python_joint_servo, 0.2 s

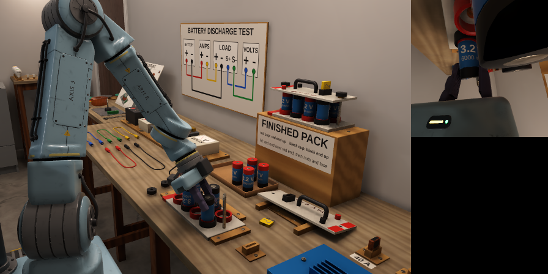R joints -66 21 -54 140 -52 29 109, 405 8 67, 28 -51 -82, 87 49 -1, 31. Torso joints 449. Camera -21 -648 467, 51 81 -29, 85 -53 0
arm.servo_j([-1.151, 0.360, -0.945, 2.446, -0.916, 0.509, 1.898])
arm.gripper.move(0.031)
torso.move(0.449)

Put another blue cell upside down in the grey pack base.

arm.servo_j([-1.154, 0.359, -0.949, 2.443, -0.918, 0.505, 1.904])
arm.gripper.move(0.046)
